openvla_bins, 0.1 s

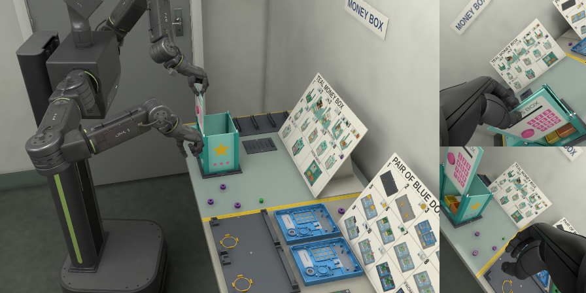R -90 20 1421, 2 82 57, 90 -26 35, 15, tips 13 25 104, 20 53 106, 5 53 105, -9 34 56, -18 33 50. L -69 -185 1628, 10 81 58, -95 25 -18, 0, tips 12 -33 104, 20 -43 105, 5 -45 105, -8 -36 47, -18 -35 42. Base. Camera 1092, -2 -82 -58

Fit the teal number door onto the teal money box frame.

128 128 128 128 128 128 49 128 128 128 128 128 128 128 128 128 128 128 128 128 128 128 128 137 134 128 128 128 0 128 128 128 128 128 128 128 128 128 128 128 128 128 128 128 128 128 128
